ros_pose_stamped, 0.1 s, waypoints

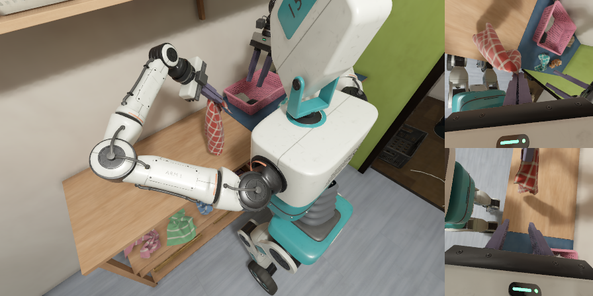R 381 -139 330, 3 42 -91, 100 -7 0, 50. L 389 48 338, -5 -59 -80, 48 -72 50, 2. Base. Camera -118 419 773, 54 -38 -75, -66 -75 -9
right_pose: {position: {x: 0.3814, y: -0.1392, z: 0.3305}, orientation: {x: -0.713, y: -0.666, z: -0.158, w: 0.149}}
right_gripper: {position: 0.0503}
left_pose: {position: {x: 0.3893, y: 0.0478, z: 0.3383}, orientation: {x: 0.923, y: 0.225, z: -0.102, w: 0.296}}
left_gripper: {position: 0.0023}
base: {forward: 0.0000, left: 0.0000, turn_left: 0.000}

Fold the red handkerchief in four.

right_pose: {position: {x: 0.3815, y: -0.1388, z: 0.3303}, orientation: {x: -0.713, y: -0.667, z: -0.158, w: 0.148}}
left_pose: {position: {x: 0.3871, y: 0.0478, z: 0.3397}, orientation: {x: 0.887, y: 0.308, z: -0.142, w: 0.313}}
left_gripper: {position: 0.0000}
